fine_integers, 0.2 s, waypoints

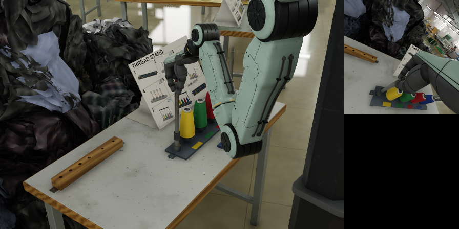R 547 -170 1038, 1 0 -100, 99 -15 1, 1, tips 23 40 149, 22 68 150, 8 54 84, -14 50 75. Camera -336 761 1695, 60 -62 -51, -72 -69 -1
54654,-17001,103848,23800,20384,93,143,2275,4034,14864,2238,6807,14989,829,5367,8366,-1351,5030,7516

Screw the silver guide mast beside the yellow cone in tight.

54570,-17156,103889,23814,20358,79,205,2366,3785,14865,2107,7053,14988,828,5360,8327,-1352,5027,7438
